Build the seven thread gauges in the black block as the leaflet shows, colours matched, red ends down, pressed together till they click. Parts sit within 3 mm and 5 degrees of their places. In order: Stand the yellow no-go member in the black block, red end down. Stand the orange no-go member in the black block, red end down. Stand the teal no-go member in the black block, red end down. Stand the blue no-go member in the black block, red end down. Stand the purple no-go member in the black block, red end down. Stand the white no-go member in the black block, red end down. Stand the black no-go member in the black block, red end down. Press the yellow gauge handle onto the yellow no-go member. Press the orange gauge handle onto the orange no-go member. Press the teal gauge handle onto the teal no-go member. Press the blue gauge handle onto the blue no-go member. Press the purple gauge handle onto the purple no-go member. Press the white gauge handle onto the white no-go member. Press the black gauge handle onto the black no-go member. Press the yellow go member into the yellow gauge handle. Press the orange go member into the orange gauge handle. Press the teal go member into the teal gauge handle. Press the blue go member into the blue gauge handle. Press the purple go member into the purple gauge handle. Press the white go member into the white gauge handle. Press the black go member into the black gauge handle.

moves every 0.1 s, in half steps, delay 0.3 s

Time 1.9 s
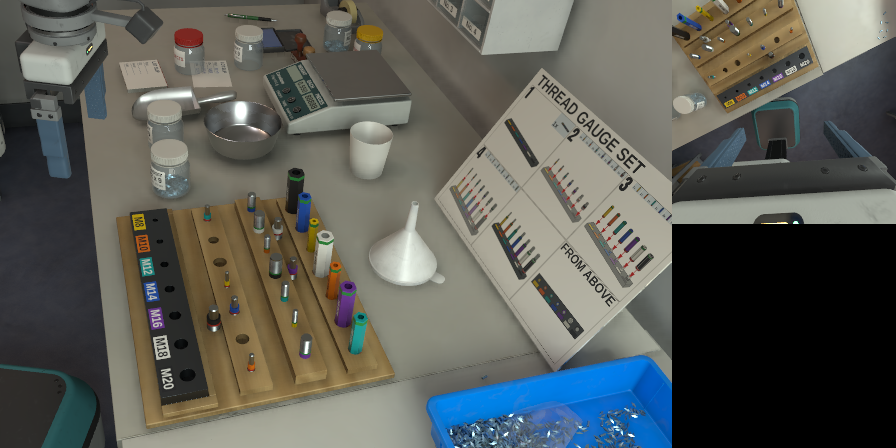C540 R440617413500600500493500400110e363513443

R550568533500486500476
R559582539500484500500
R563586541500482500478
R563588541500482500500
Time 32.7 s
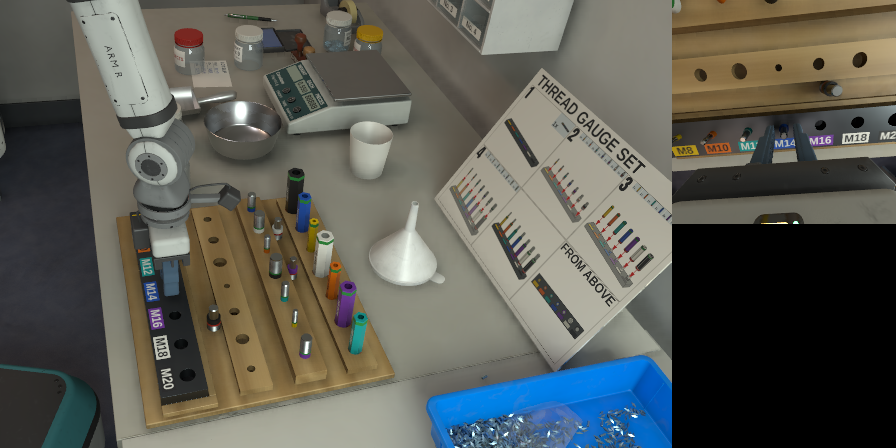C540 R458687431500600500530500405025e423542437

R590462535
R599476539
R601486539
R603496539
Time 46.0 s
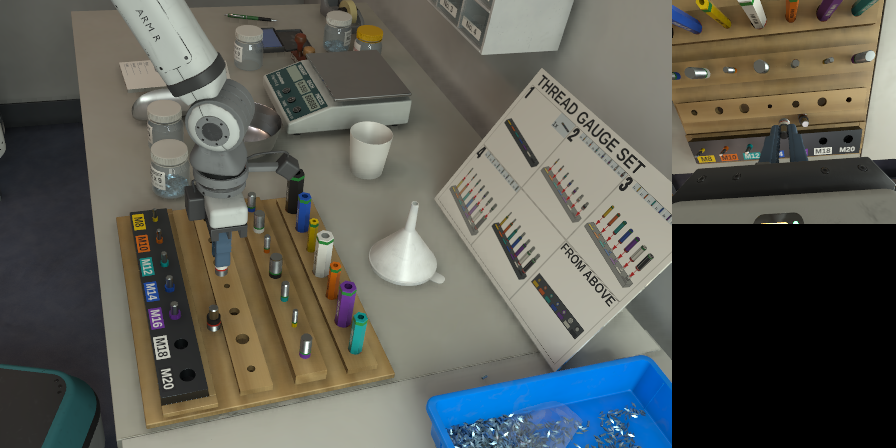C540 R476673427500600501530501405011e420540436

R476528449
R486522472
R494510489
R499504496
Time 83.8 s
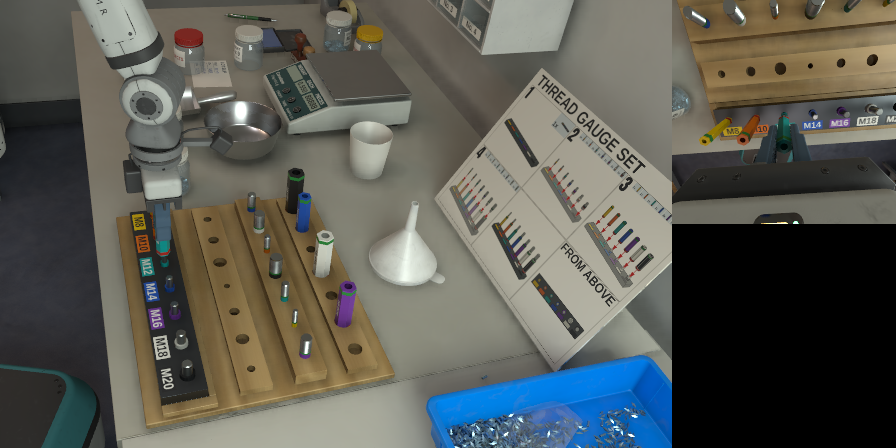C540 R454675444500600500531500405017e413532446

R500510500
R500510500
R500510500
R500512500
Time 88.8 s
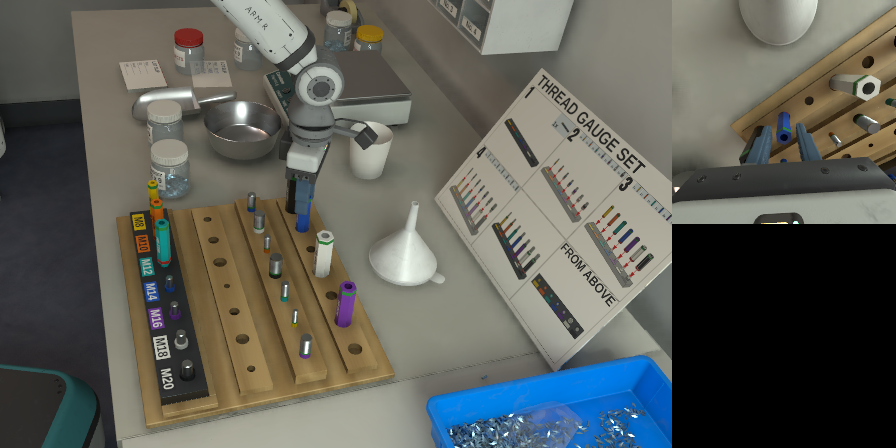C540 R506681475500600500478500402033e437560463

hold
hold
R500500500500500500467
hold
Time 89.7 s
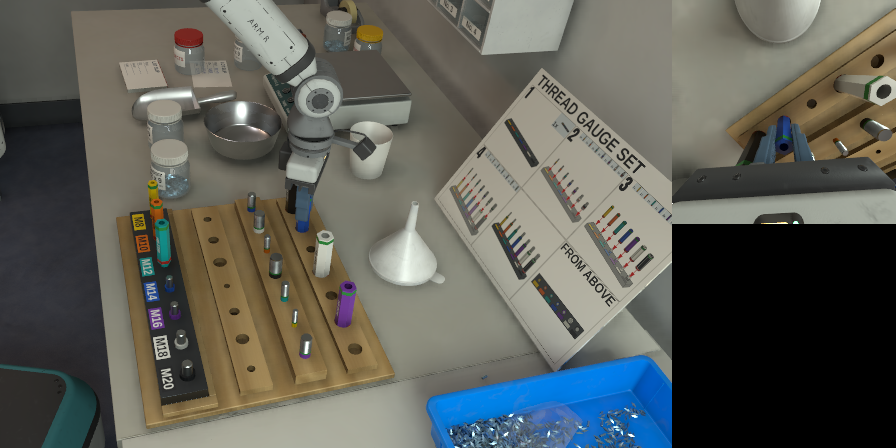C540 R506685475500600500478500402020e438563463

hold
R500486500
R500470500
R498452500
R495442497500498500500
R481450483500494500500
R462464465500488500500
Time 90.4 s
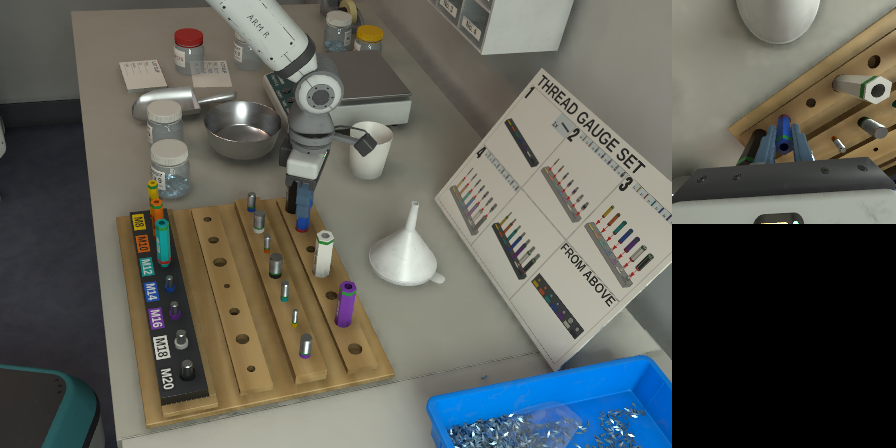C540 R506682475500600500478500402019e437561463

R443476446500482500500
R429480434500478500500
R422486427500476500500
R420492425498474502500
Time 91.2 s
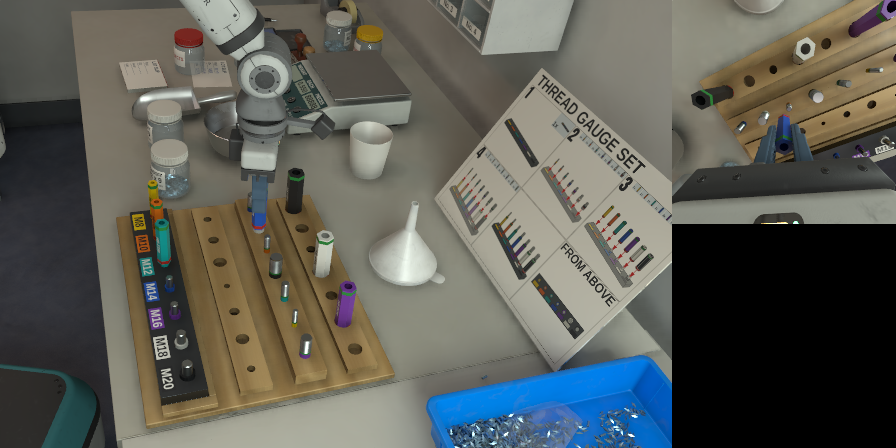C540 R486670457500600500500500400019e423542453

R427504430498476502500
R434506437498478502500
R453508455500484500500
R470508474500492500500
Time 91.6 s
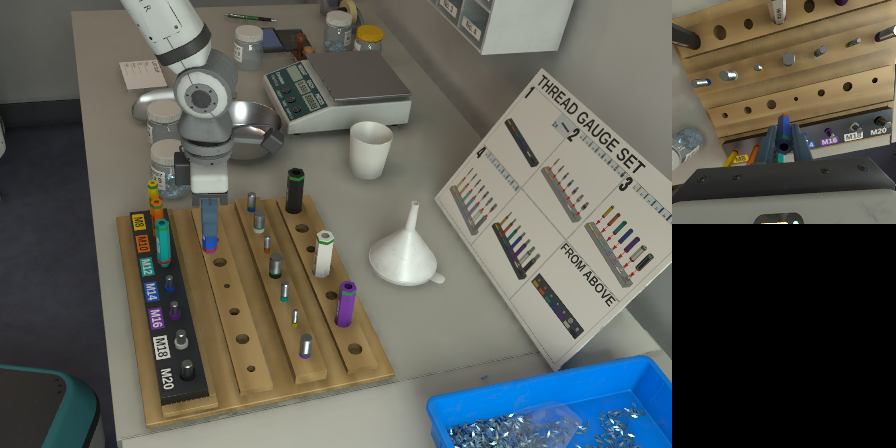C540 R469670442501600501518500402019e415535444

R486506488
hold
hold
hold
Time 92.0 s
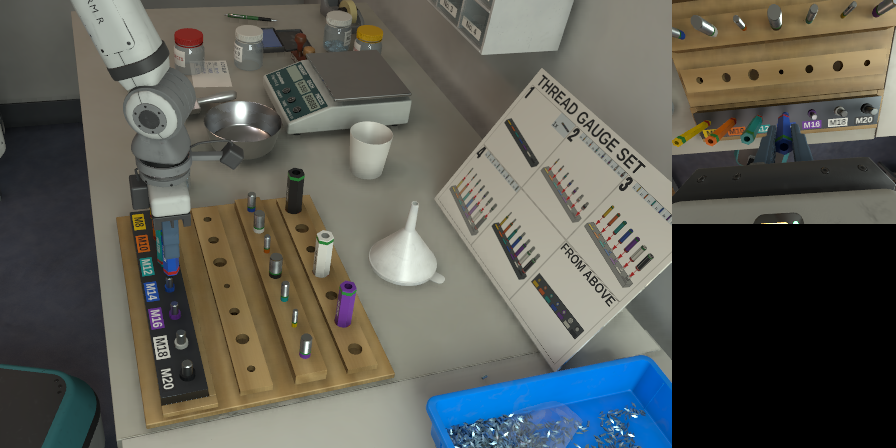C540 R458671432500600501530500405019e412532439

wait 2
R502504500
R502508500
R500510500
R498510500
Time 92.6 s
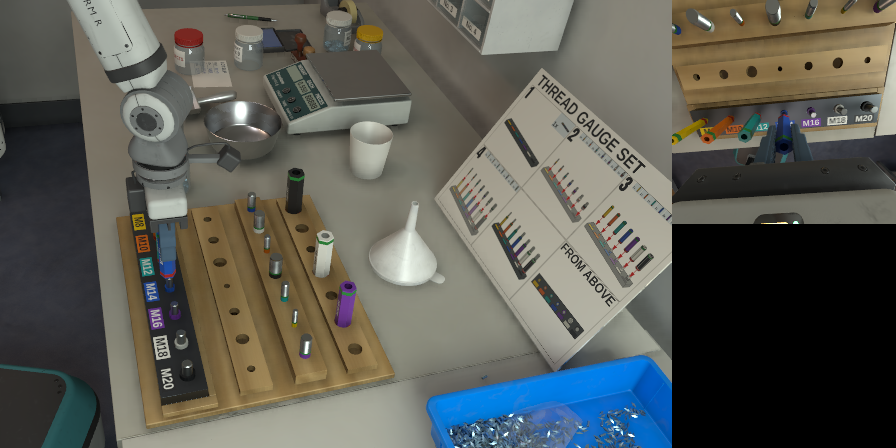C540 R458672431500600500530500405019e412532438

R498510500
R500510500
R500512500
R500512500
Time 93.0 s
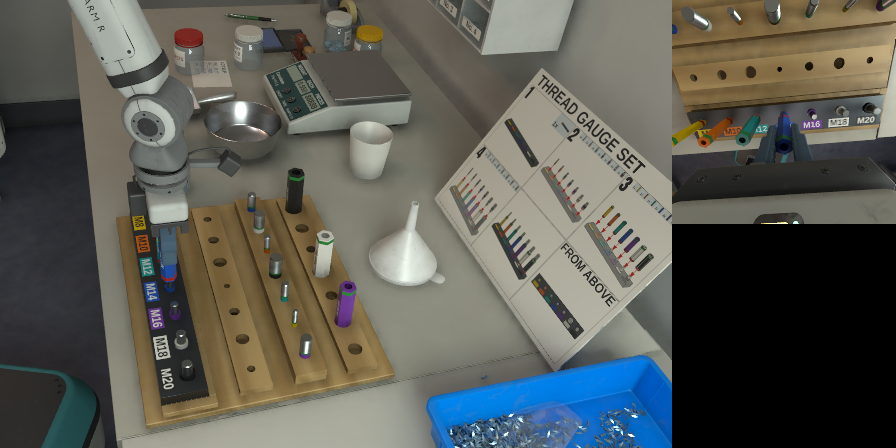C540 R458674431500600500530500405019e413534438

R500512500
R500510500
R500510500
R500510500
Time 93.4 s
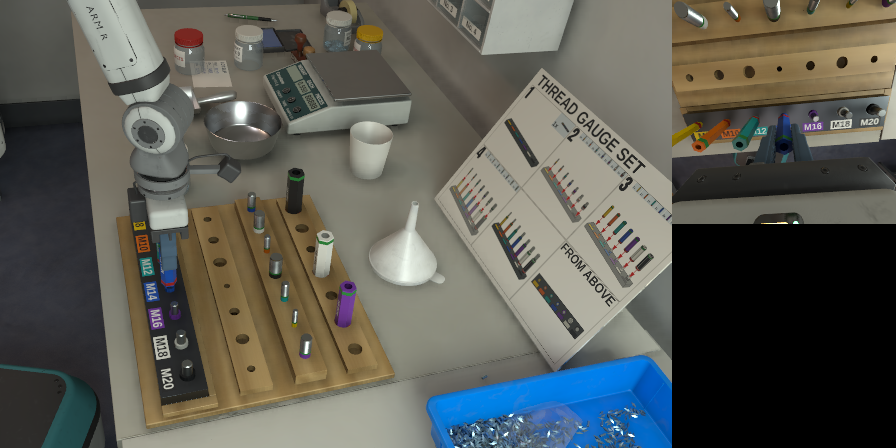C540 R458676431500600500530500405019e415535438

R500514500
R500516500
R502500500
R500498500
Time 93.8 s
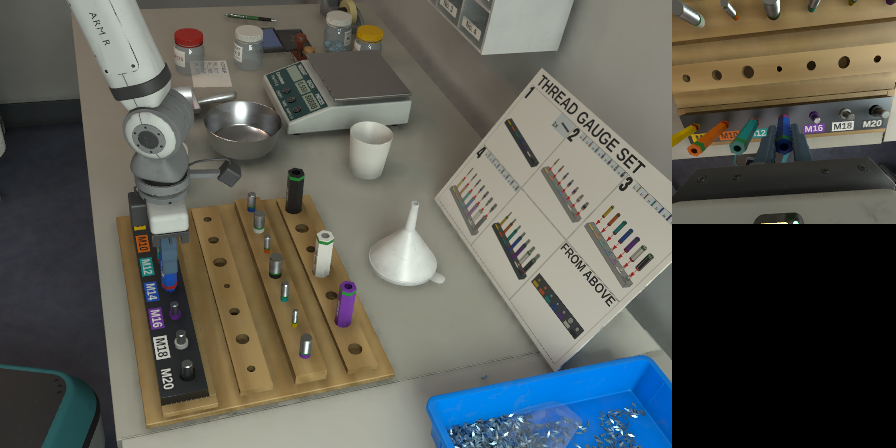C540 R458678431500600500530500405019e417536438

hold
hold
hold
hold
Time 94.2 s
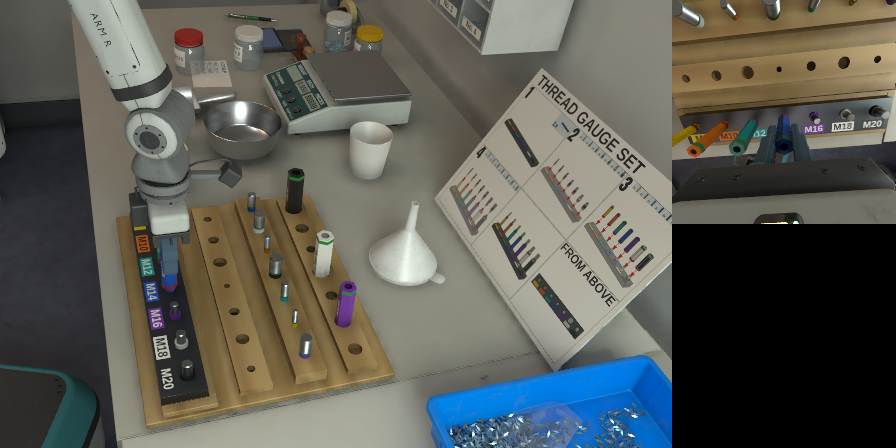C540 R458678431500600500530500405019e417536438

R500500500500500500516
R498500500
hold
hold
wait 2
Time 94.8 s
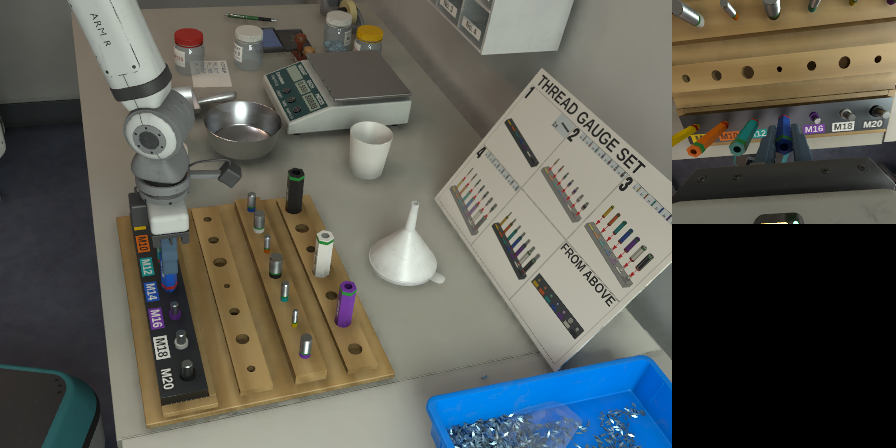C540 R458678431500600500530500405023e417536438

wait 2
R500486500
R500468500
R500442500
R504426499
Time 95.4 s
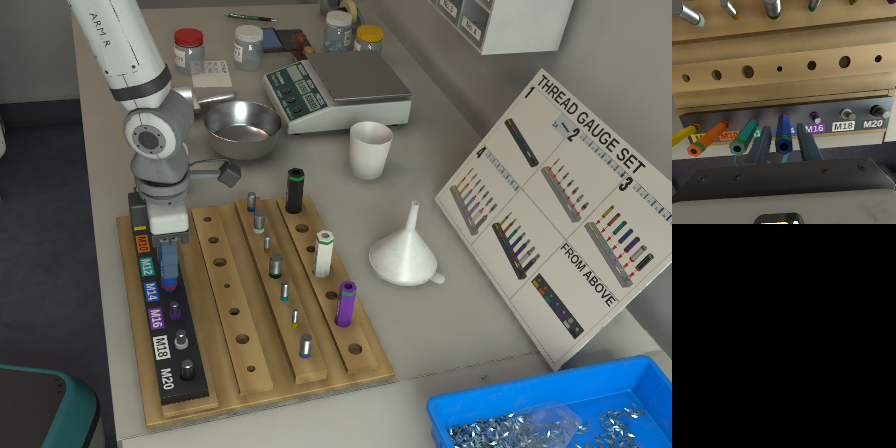C540 R458678431500600500530500405035e417536438

R524426496500504500500
R550440494500512500500
R580466492500518500500
R601486488500522500500
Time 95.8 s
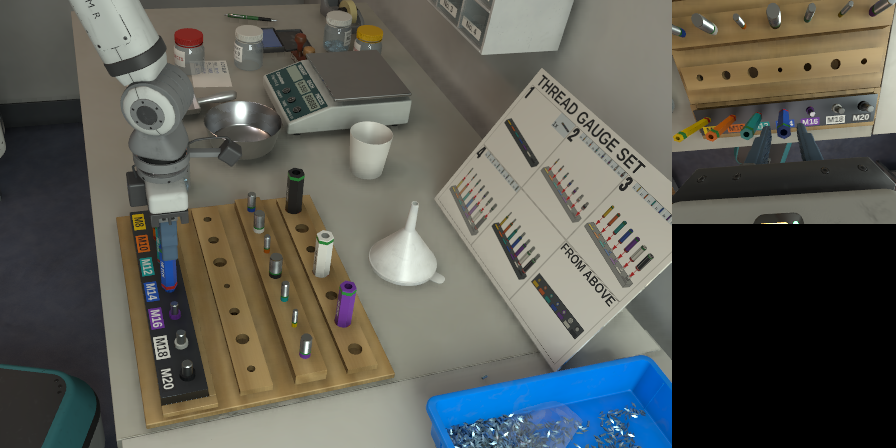C540 R458667431500600500530500405035e409530439

R609504487500526500500
R611512487500526500500
R610520489500526500500
R608524489500526500500
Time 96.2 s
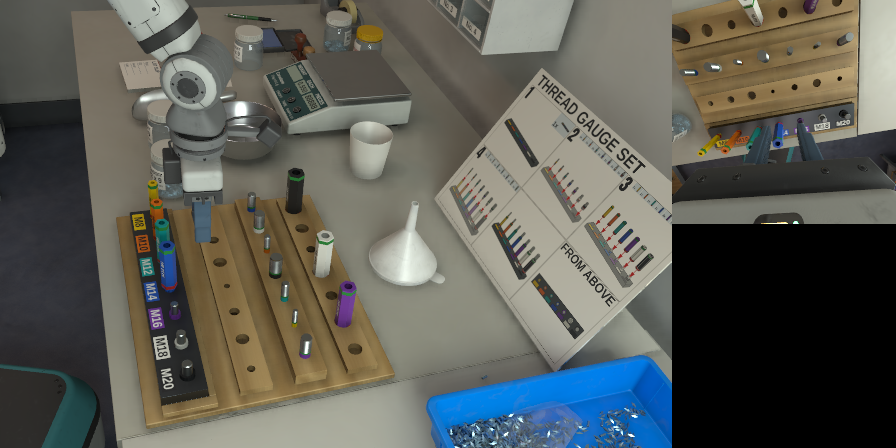C540 R473659430500600500519500402035e411532439

R605528488500524498500
R605532488500524498500
R599534489500524498500
R588534491500520498500
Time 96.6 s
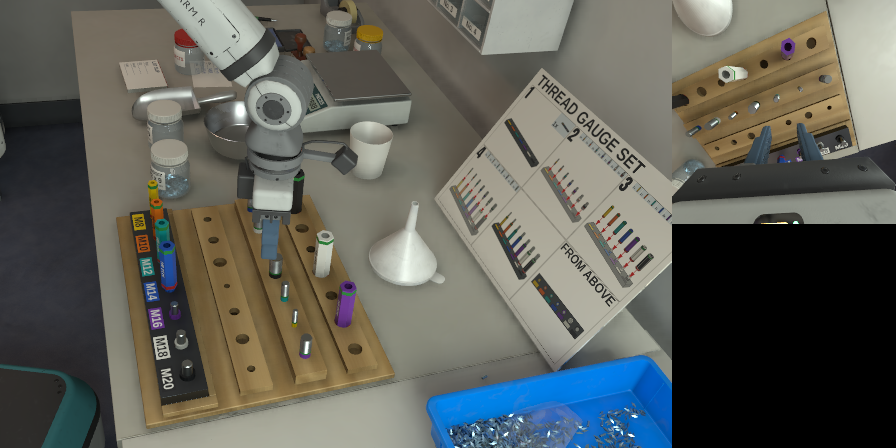C540 R496662427499600500499500400035e426545437

R562528494500514498500
R538520496500508498500
R516510498500504498500
hold
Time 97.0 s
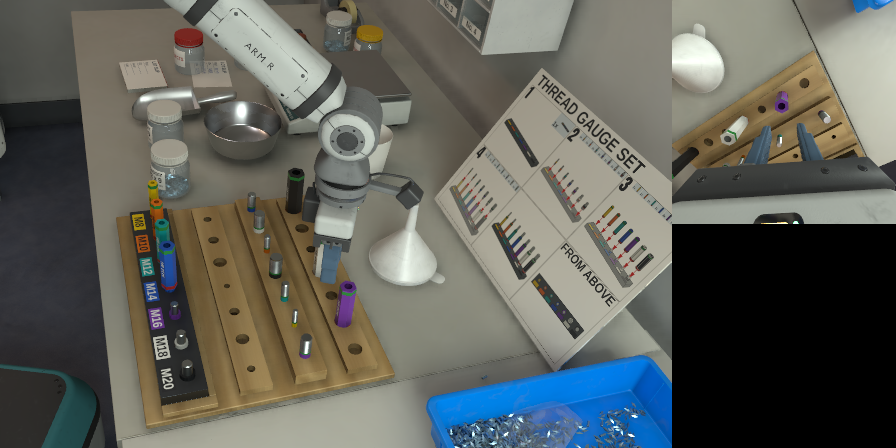C540 R517669424499600500483500402035e438562436

R500498500
hold
hold
R500500500
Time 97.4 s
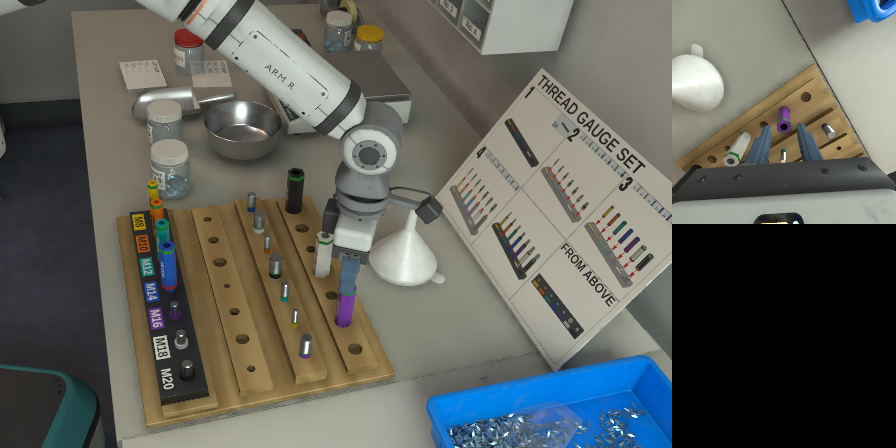C540 R522672423500600500479500402035e441568435

R500502500
R500508500
R500520500
R500532500
R500540500
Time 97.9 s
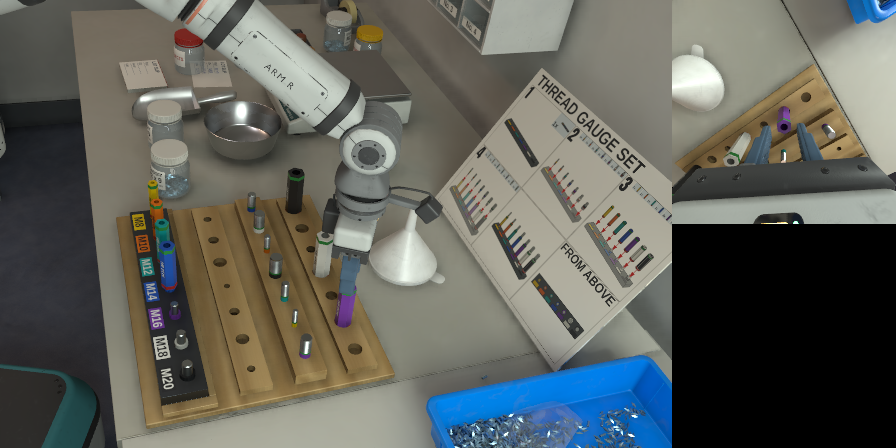C540 R522672424500600500479500402035e442568435

R500542500
R500534500500502500500
R498524500
R498514500500500500500
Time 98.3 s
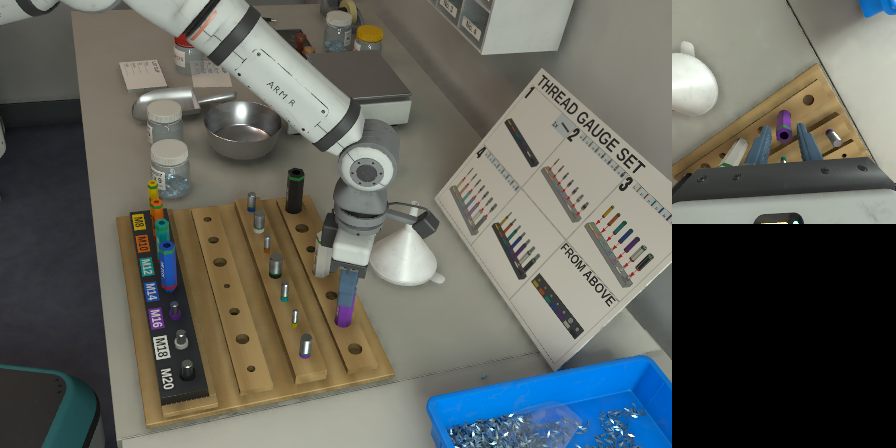C540 R522679424500600500479500402035e443571435

R498506500
hold
R500498500500500500465
hold
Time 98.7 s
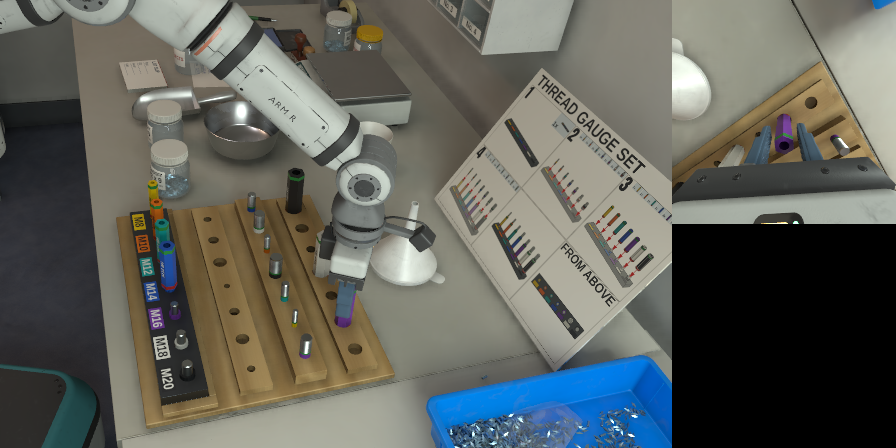C540 R522684424500600500478500402035e445574435

hold
R500500500
hold
hold
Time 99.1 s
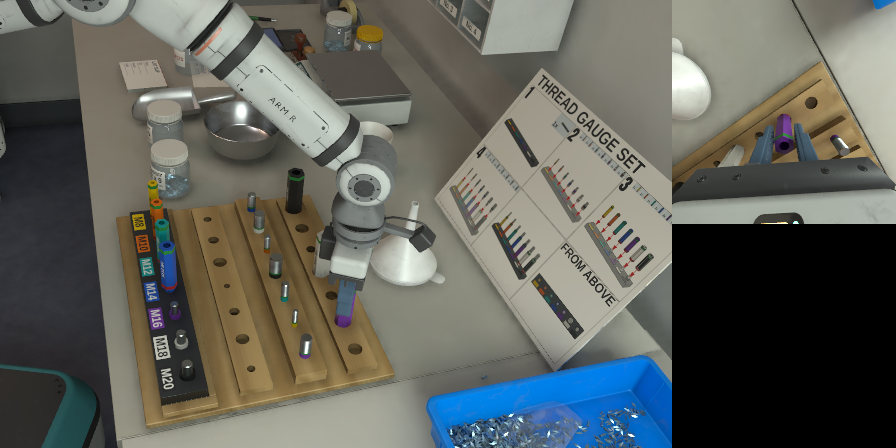C540 R522684424500600500478500402023e445575435

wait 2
R500488500
R500474500
R500454500
R496442501
R480446499500494500500
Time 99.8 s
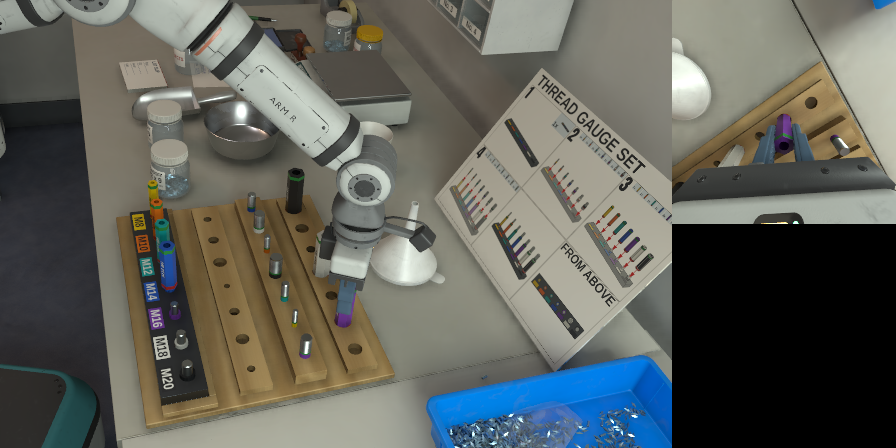C540 R522683424500600500478500402021e445574435

R457460497500488500500
R428470493500482500500
R409476490500478500500
R397482490500476502500
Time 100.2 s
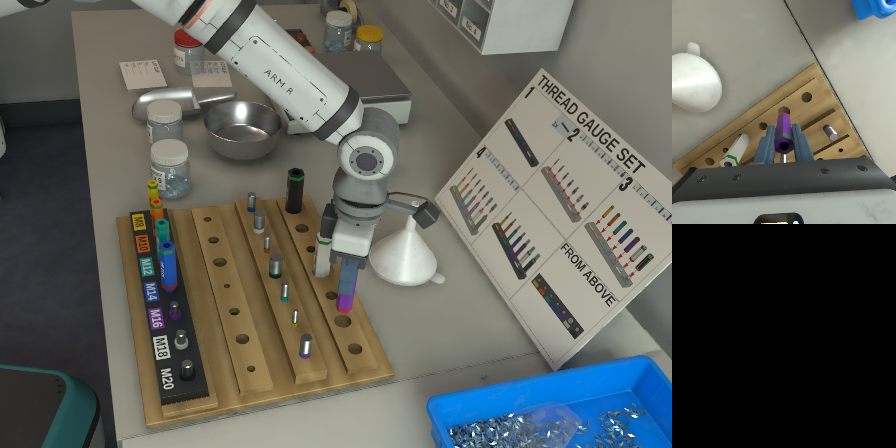C540 R520673424500600500480500402021e441567435

R395488490500474502500
R395492490500474502500
R395494490500474500500
R395496490500474500500
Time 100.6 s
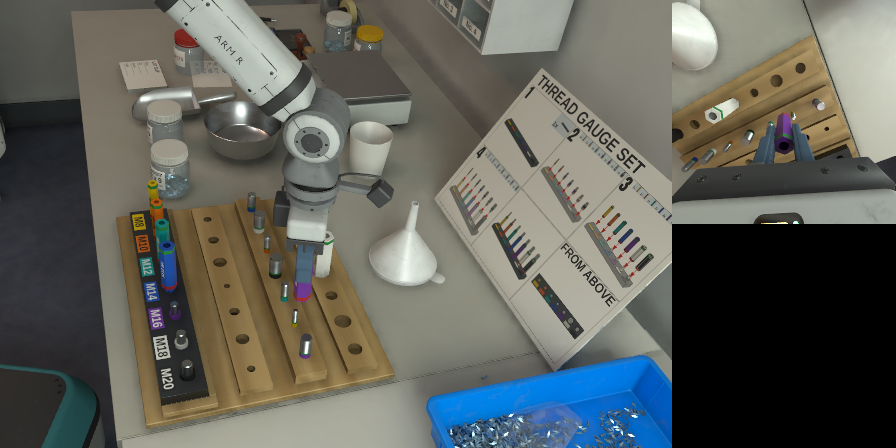C540 R503668422501600500495500400021e431552434

R395500490500474502500
R403506491500476502500
R416512491500478502500
R441514495500484500500
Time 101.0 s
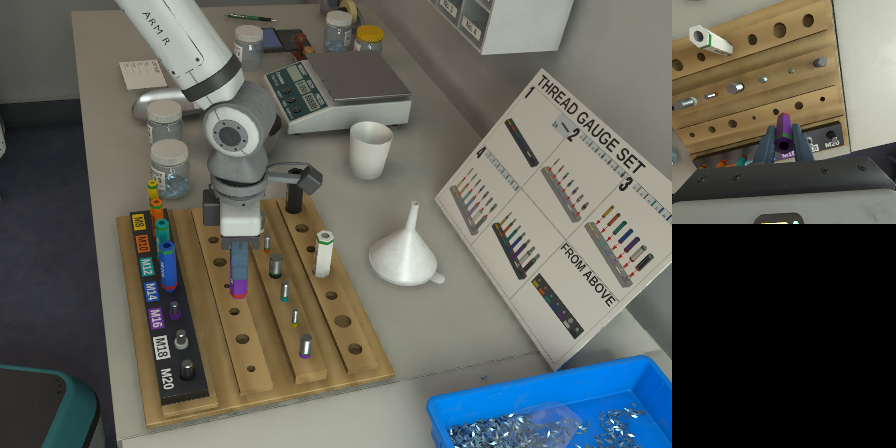C540 R481667420501600500514500401021e420539433

R465514497498492500500
R486508498
hold
R500500500
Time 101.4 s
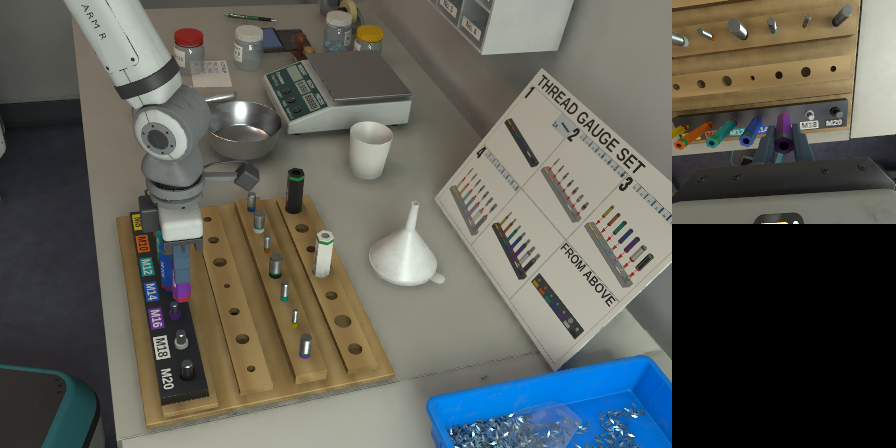C540 R464669419501600500529500404021e413534432

hold
hold
R500502500
R500504500
R500506500
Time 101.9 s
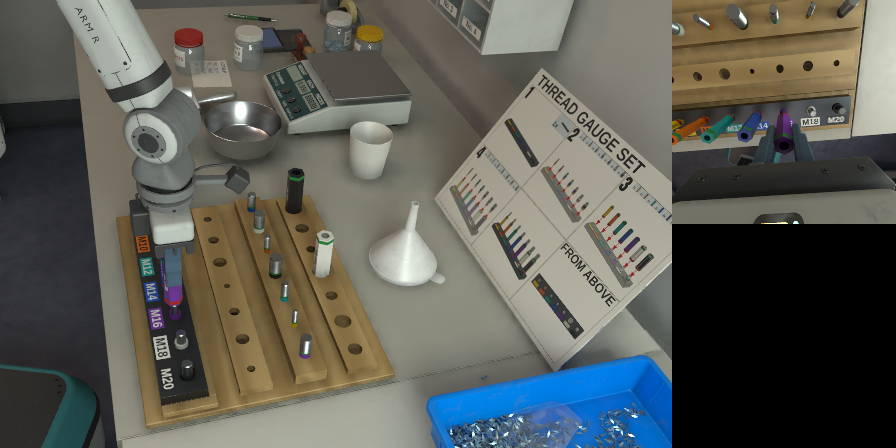C540 R462671418500600500530500405021e413534432

R500508500
R500512500
R500512500
R500512500
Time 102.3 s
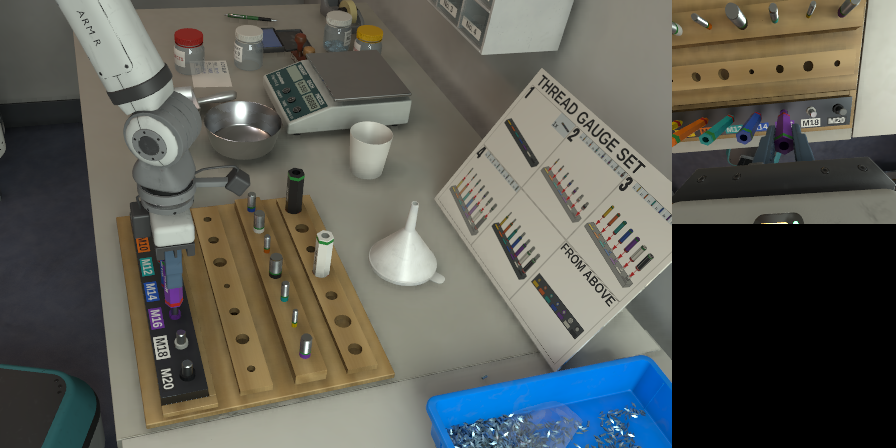C540 R462672418500600500530500405021e413534432

R500510500
R500510500
R500510500
R498512500
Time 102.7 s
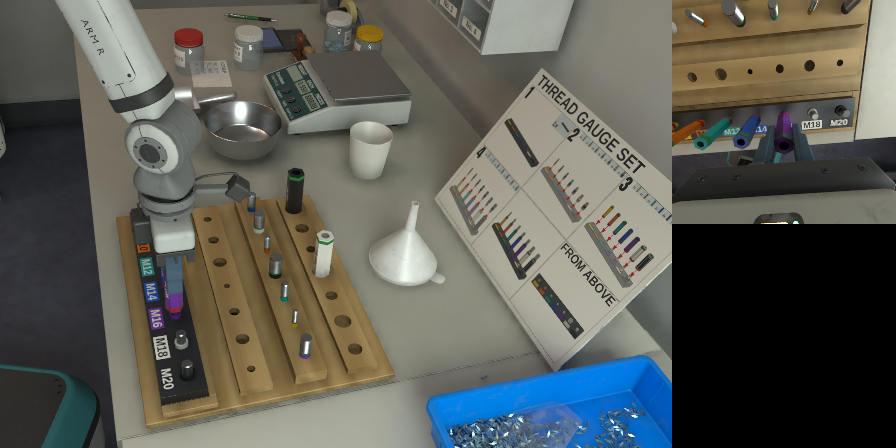C540 R462675419500600500530500405021e415536431

R500512500
R500510500
R500514500
R500518500
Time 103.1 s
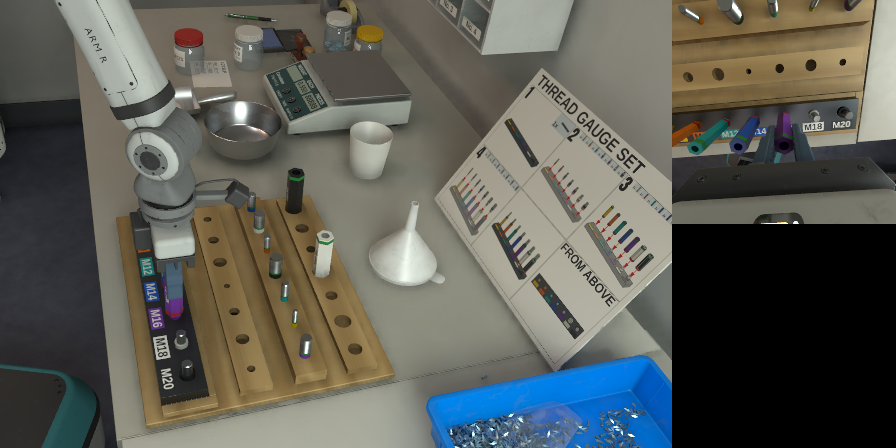C540 R462677419500600500530500405021e417537431

R502500500
R500498500
hold
hold
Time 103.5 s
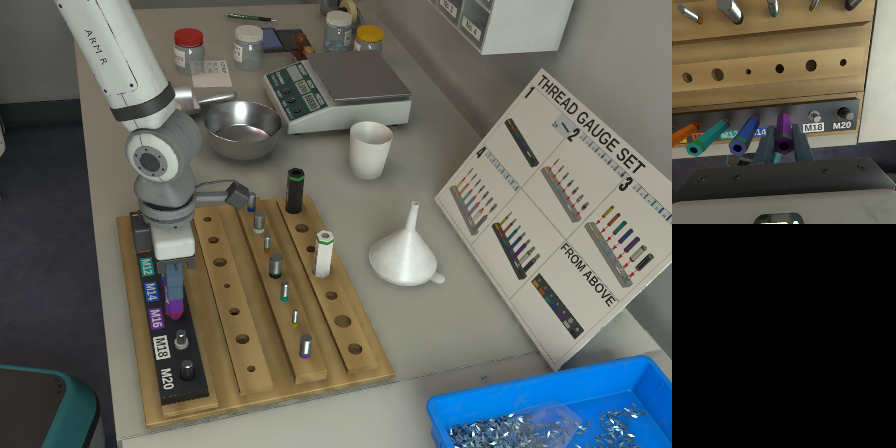C540 R462677419500600500530500405022e417538431

hold
hold
R500498498500500500516
hold
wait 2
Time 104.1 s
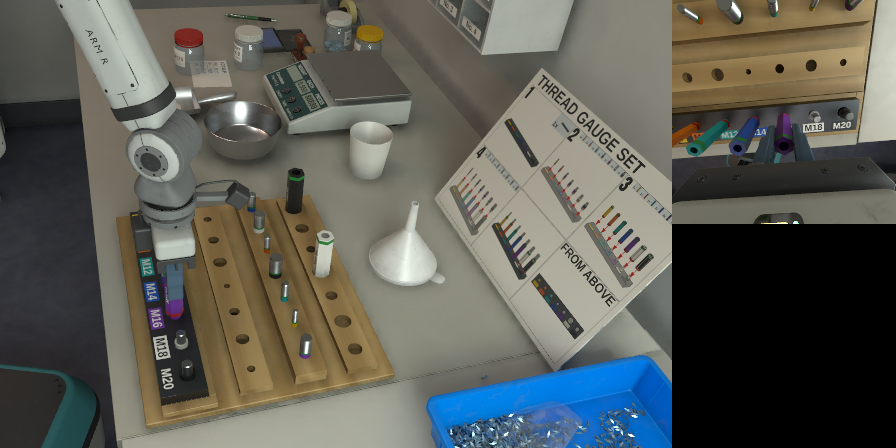C540 R462677419500600500530500405021e417538431

hold
hold
R498488500
R498472500
R500452500
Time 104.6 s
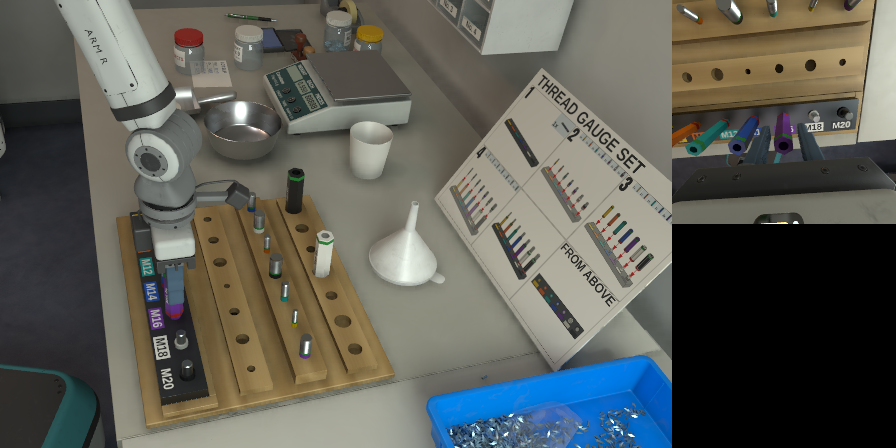C540 R462677418500600500530500405037e417538431

R502442502
R514450510500504500500
R531470519500508500500
R556488534500516500500
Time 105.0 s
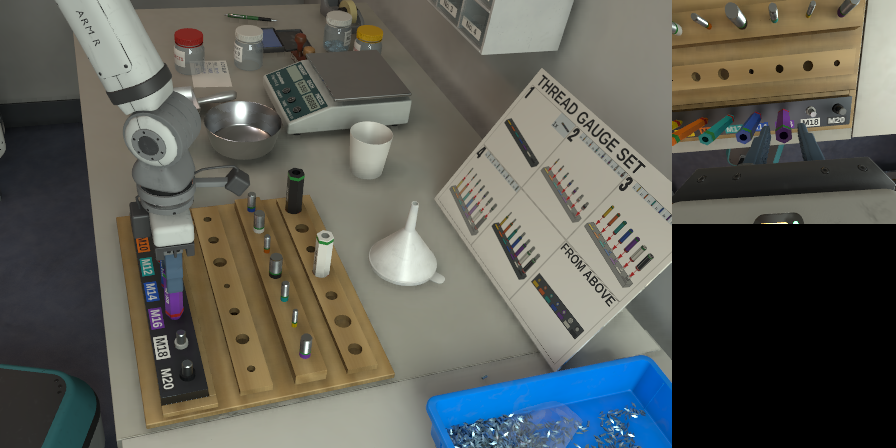C540 R462670418500600500530499405037e413534432

R576500547502522502500
R587506553502526502500
R589508555500526500500
R589510555500526498500
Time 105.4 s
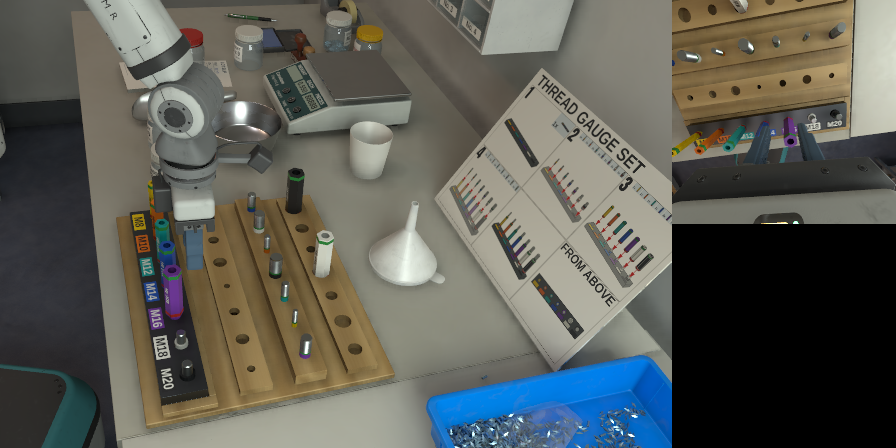C540 R470664423500600500522500402037e411533435

R589510555500526498500
R591512555500526500500
R589514555500526500500
R583518552502524498500
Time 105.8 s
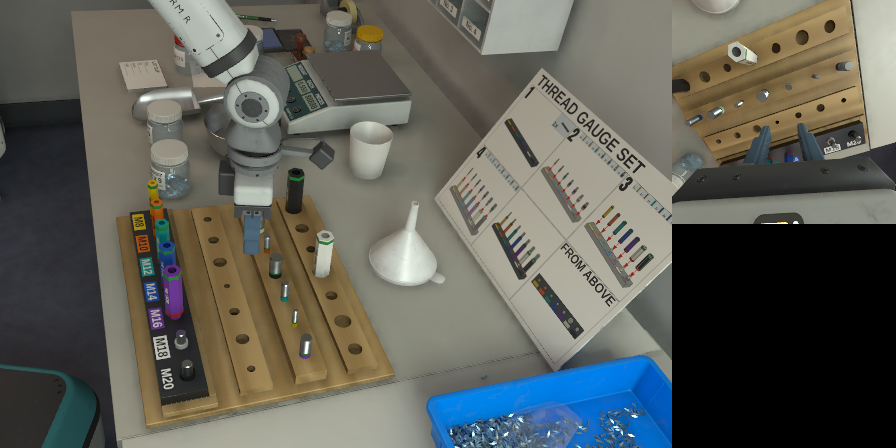C540 R489666435500600500503500400037e422541440

R574518545502522498500
R554514532500516498500
R531512519500508498500
R513506508502504500500
